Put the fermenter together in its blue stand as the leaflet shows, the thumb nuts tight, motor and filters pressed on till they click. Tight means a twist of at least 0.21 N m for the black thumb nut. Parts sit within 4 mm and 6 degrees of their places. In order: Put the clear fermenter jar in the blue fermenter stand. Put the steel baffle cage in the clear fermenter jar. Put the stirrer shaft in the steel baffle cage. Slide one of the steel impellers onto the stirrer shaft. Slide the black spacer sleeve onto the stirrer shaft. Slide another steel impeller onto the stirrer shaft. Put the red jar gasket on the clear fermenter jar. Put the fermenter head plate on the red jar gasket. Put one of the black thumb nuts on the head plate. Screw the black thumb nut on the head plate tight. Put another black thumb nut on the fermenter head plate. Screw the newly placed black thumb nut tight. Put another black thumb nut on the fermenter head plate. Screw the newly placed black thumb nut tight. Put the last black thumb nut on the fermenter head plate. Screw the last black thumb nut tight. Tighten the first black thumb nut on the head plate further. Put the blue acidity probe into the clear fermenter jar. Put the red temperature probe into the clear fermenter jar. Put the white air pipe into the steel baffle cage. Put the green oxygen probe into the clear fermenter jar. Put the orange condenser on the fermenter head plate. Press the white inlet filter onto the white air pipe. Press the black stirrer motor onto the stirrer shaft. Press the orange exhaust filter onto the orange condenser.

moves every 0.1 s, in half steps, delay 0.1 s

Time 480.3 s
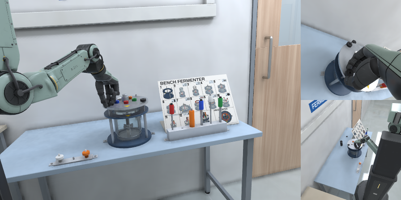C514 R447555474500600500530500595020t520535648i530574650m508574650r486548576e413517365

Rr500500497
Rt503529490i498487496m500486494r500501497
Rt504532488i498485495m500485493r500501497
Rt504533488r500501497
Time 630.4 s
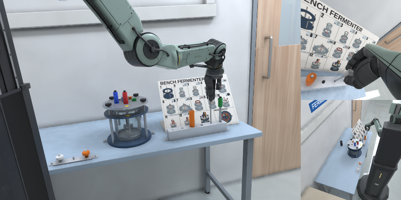C514 R572562488500600500532500595016t519535649i531572650m509569650r487549579e496500410

Rt502517496i499492498m499496497r500500496
Rt501514496
Rt502514496i499492497m500495497r500500496
Ri499491497r500500497
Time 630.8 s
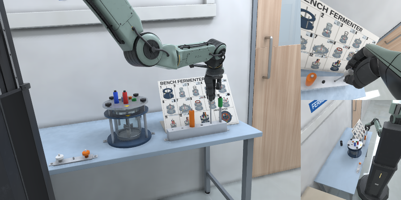C514 R572562488500600500532500595012t519538649i531571651m508569649r487549576e496500410

Rr500500497
Rt502514496i498491497m500495498r500501497
Rt502515496r500501497
Rm499494498r500501497
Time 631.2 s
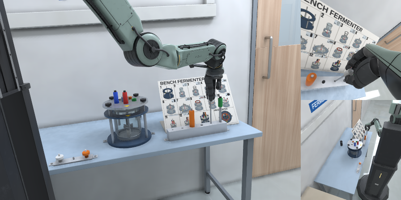C514 R572562488500600500532500595012t519538648i532571650m508568649r487549572e496500410

Rt502515495r500501497
Rt503516495i498490496
R500492500m500494497r500501498
R500476500r500501499
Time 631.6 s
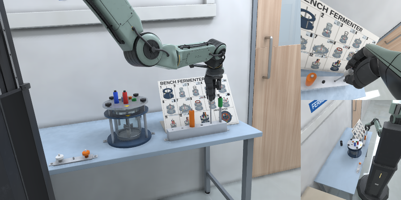C514 R572562488500600500532500595012t519539648i531571650m508568649r487551569e496500410

R500454500t503517495
R500436500i498489496
R485428503500498500500t502518494m500493497
R460428505500492500500t503519494i497488496
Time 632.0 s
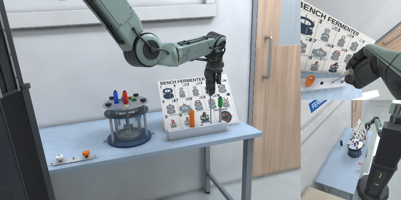C514 R572553488500600500532500595012t519539648i531571650m508568649r487551568e496500409

R436438507498486499500
R418448511500484500500
R406456511500482500500
R405458510500482500500
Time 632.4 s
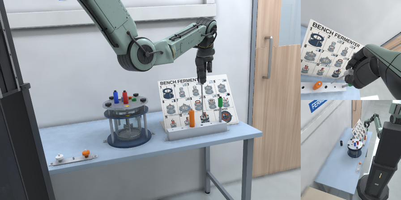C514 R559539489501600501523499597012t519539648i530571650m508568649r487551568e489503408

R406458511499482502500
R406458511499480502500
R405458513499480502500
R405456513501480503500
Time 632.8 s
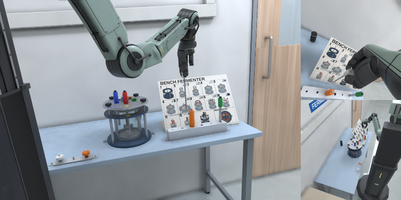C514 R538529491503600501510499600012t519539648i530571650m508568649r487551568e481507407

R406456511502480501500
R406458511500482500500
R406458511499482502500
R406458511499480502500
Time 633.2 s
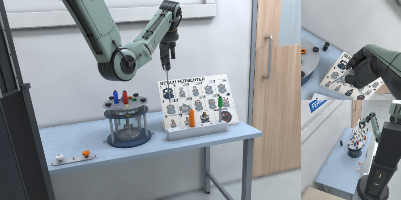C514 R518519493503600502496498600012t519539648i530571650m508568649r487551568e475509408

R406458511502480501500
R405456513502482501500
R404458512499482502500
R404464512499480502500
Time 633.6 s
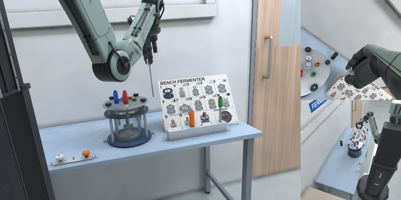C514 R497510495504600503482497598012t519539648i530571650m508568649r487551568e470510411

R401472513499480502500
R398482513498480503500
R401494513495480504500
R408506512495480504500
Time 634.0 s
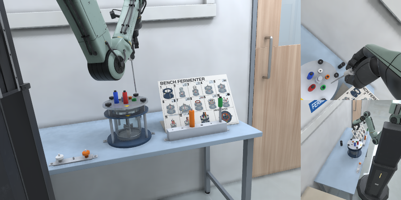C514 R475504498503600503468498595012t519539648i530571650m508568649r487551568e464509415

R423514509495484504500
R443516507496488502500
R468512505499492502500
R487504502
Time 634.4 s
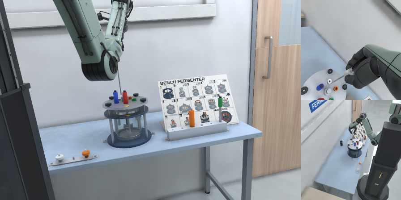C514 R458506500502600499456501590012t519539648i530571650m508568649r487551568e459509417

hold
hold
hold
R502508501501500503500
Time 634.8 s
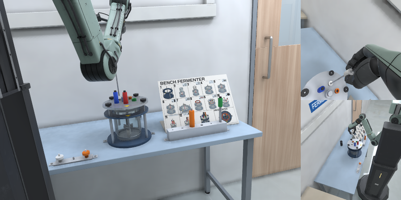C514 R456507500501600499455501589012t519539648i530571650m508568649r487551568e458509416

R503518502
R503518502501500503500
R502516501
R500516500
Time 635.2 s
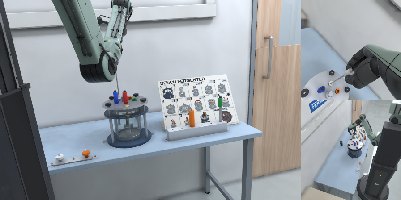C514 R457509500499600499455500589012t519539648i530571650m508568649r487551568e458510415

R498516499
R498512499
R500504500
hold
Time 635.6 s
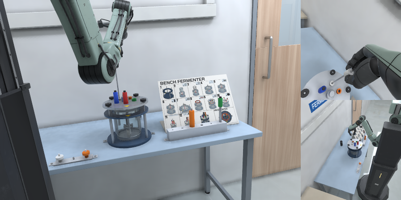C514 R457513500499600500455500589012t519539648i530571650m508568649r487551568e458511412

hold
hold
hold
R500498500
hold
R500498500
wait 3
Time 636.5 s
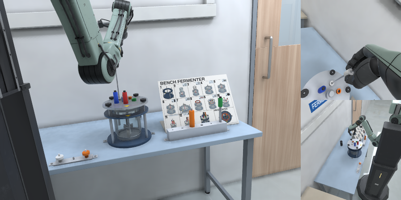C514 R457513500499600500455500589012t519539648i530571650m508568649r487551568e458511413

R500520500
R500542500
R498558499
R499568497
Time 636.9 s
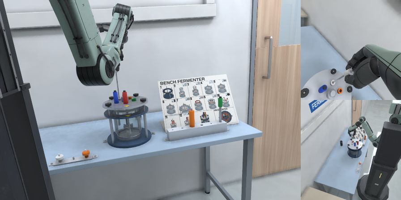C514 R457519501499600500455500589012t519539648i530571650m508568649r487551568e457512410

R501572498
R500574500t502519494i498487495m499494497
R500574500
R501572498
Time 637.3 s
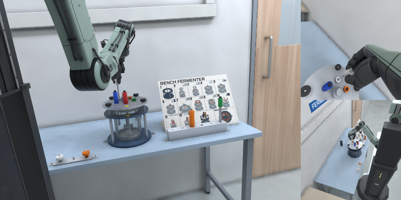C514 R457535501499600499455500589011t519539648i531571650m508568649r487551568e455514402

R501564498
R498554499
R498538499
R500526500
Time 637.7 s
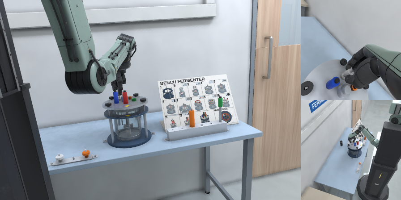C514 R457549500499600499455500589011t518539648i531571650m508568649r487551568e453515397

R501514498
hold
R500500500
hold
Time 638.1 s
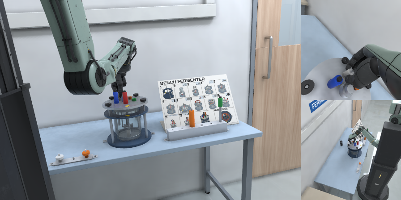C514 R457551500499600500455500589011t518539648i531571650m508568649r487551568e453516396

Rt502514496i498490497m500495498
Rt501505499i499497499m500498499
Rt500499500i500501500m500501500
hold
Rt500499500i500501500m500501500
Rm500501500
Rt500497500i500503500m500503500
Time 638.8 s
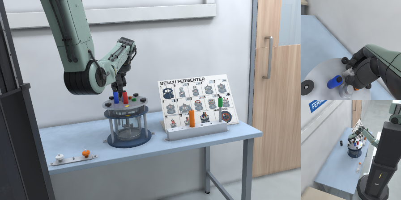C514 R457551500499600500455500589015t518537648i531573650m508570649r487551568e453516396

Rt500492500i500508500m500510500r500499503
Rt501491500i500508499m500511500r500498507
Rt501490500i500504499m500507500r500497508
Rt501490501r500498508
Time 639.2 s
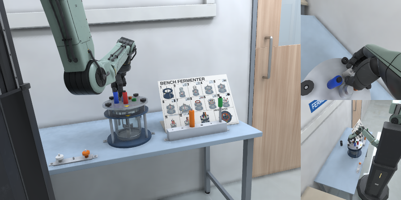C514 R457551501499600500455500589024t519535648i531580650m508578649r487550571e453516396

Rt501490501i500499500
Rt500490502r500500503
Rt500490502
Rt500489502r500500501
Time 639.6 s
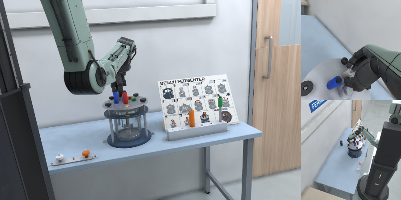C514 R456551501499600500455500589028t520533647i531580649m508581649r487548579e453516396

Rt500489502
R503500495
R503482495t499489502
R505462496t499489502
R515444495500504500500t499493502
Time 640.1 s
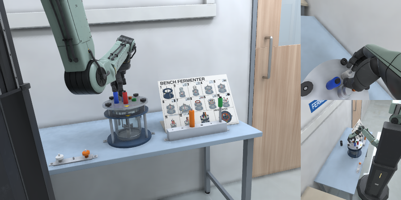C514 R457548501499600500455500589034t520527649i531580649m508581649r487548580e453516396

R530440496500506500500t499498501
R559464497498510499500t500507499
R588496495498514499500t500510499
R599510492500516500500t500508499
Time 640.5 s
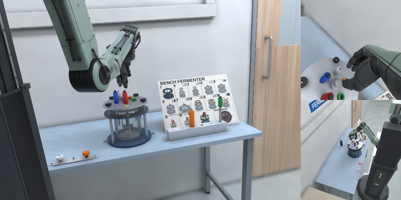C514 R467538500500600500461500592035t520526650i531580649m508581649r487548580e456515399

R600510490500518500500
R599510492500518500500
R599510492499518497500
R599510492499518497500
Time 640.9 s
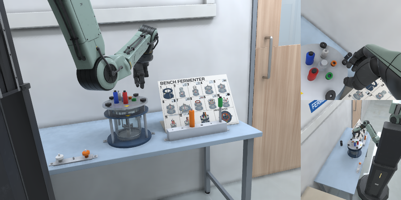C514 R489541498498600500473499596030t520531649i531580649m508581649r487548580e461514400

R599512492499518497500
R599512492499518497500
R599510492501518498500
R600510490501518498500
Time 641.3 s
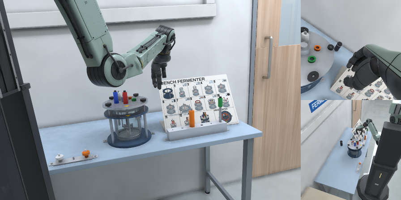C514 R511543496499600500487500599030t520531649i531580649m508581649r487548580e468512403

R599510492499518497500
R598510494499518497500
R599510492501518498500
R599510492501518498500
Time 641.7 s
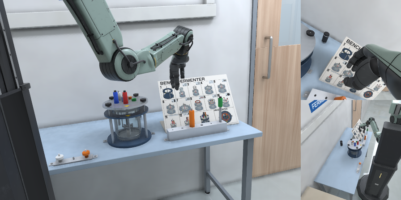C514 R533546495499600500501500600029t520531649i531580649m508581649r487548580e477509406

R599510492499518497500
R599510492499516497500
R599510492501516498500
R599510492501518498500
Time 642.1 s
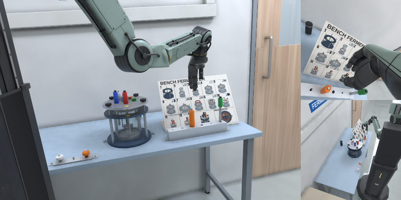C514 R556548493499600500514500599029t520531649i531580649m508581649r487548580e488504410

R596510493499518497500
R592508492499518497500
R585506493501516498500
R565506495501512498500
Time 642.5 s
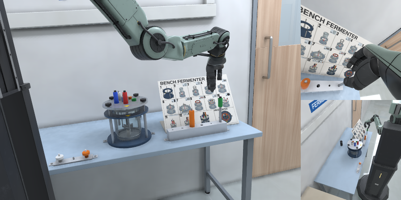C514 R577551491499600499527501596029t520531649i531580649m508581649r487548580e501495413

R543504497502508497500
R521502500
hold
hold
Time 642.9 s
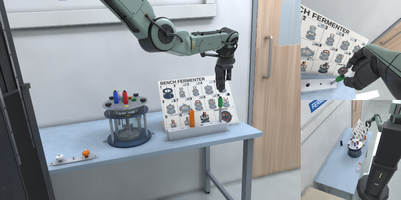C514 R585552491500600500531500595029t520531649i531580649m508581649r487548580e508489415

hold
hold
hold
R499502502
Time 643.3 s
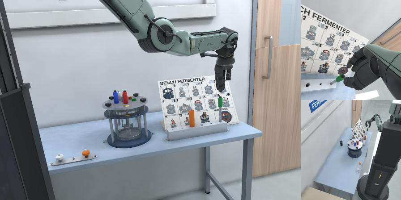C514 R585552491500600500531500595029t520531649i531580649m508581649r487548580e507490415

hold
hold
hold
R500520500
R501544498
